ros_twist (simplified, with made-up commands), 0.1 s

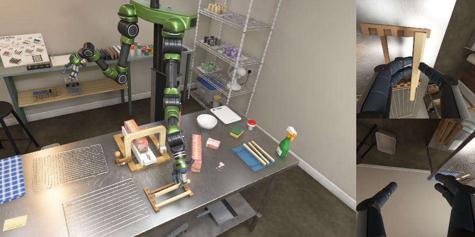R 548 -317 300, 64 0 -77, 0 100 0, 79, tips 0 -48 146, 12 48 147, -12 48 147. L 558 757 89, 18 19 -97, 31 92 24, 9, tips 0 13 145, 12 -13 146, -12 -13 146. Base. Camera 1222 1229 1078, -64 -51 -58, -66 74 8

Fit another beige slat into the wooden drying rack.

right_twist: {linear: {x: 0.000, y: 0.000, z: 0.000}, angular: {x: 0.00, y: 0.00, z: 0.00}}
right_gripper: {position: 0.079}
right_thumb: {thumb_x: 0.000, thumb_y: 0.000, thumb_z: 0.000}
right_index: {index_x: 0.000, index_y: 0.000, index_z: 0.000}
right_middle: {middle_x: 0.000, middle_y: 0.000, middle_z: 0.000}
left_twist: {linear: {x: 0.004, y: 0.002, z: -0.118}, angular: {x: 0.00, y: 0.00, z: 0.00}}
left_gripper: {position: 0.000}
left_thumb: {thumb_x: 0.000, thumb_y: 0.000, thumb_z: 0.000}
left_index: {index_x: 0.000, index_y: 0.000, index_z: 0.000}
left_middle: {middle_x: 0.000, middle_y: 0.000, middle_z: 0.000}
cmd_vel: {linear: {x: 0.000, y: 0.000}, angular: {z: 0.00}}
